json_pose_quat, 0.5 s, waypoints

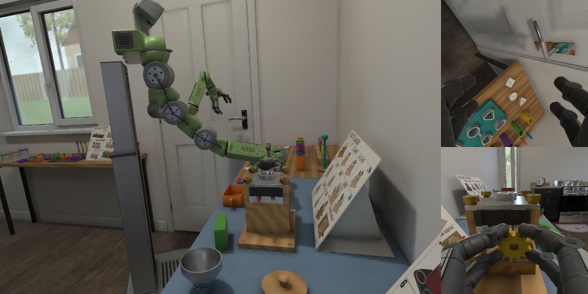R 405 -548 141, -49 -87 -3, -87 49 1, 10, tips 19 -14 144, 18 12 144, -18 21 146, -18 -22 146. L 513 430 328, 52 27 -81, 72 38 59, 98, tips 19 57 147, 18 -57 147, -18 -57 147, -18 57 147. Base. Camera 49 -1425 466, 21 95 -21, 97 -24 -8
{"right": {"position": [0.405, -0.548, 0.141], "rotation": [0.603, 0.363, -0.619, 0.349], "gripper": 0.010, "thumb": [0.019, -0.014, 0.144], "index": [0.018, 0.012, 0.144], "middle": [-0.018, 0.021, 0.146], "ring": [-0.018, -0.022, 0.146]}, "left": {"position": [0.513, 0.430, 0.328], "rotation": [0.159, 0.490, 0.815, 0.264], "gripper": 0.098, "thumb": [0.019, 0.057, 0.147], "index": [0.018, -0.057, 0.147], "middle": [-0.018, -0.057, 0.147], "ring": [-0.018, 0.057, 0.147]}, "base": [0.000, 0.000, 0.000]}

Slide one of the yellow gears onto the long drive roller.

{"right": {"position": [0.401, -0.552, 0.139], "rotation": [0.599, 0.365, -0.621, 0.351], "gripper": 0.000, "thumb": [0.019, -0.011, 0.143], "index": [0.018, 0.007, 0.142], "middle": [-0.018, 0.006, 0.141], "ring": [-0.018, -0.006, 0.140]}, "left": {"position": [0.513, 0.429, 0.328], "rotation": [0.159, 0.490, 0.816, 0.262]}}
